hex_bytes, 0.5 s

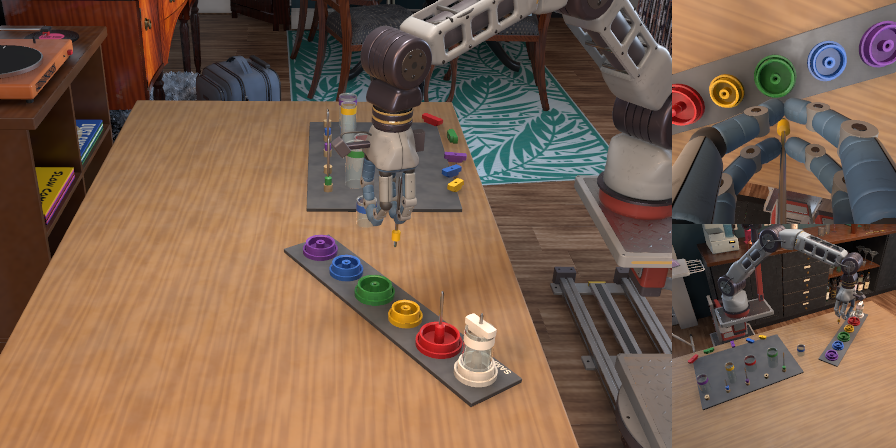R 84 625 1171, -2 100 1, -33 -2 94, 0, tips 18 -6 146, 18 7 146, -18 8 146, -18 -10 146. Base. Camera 772, 1 48 88, 100 -1 0

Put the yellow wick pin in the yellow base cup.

8AA4019BF800800800FFF800800800800800800800800800800800800800800800
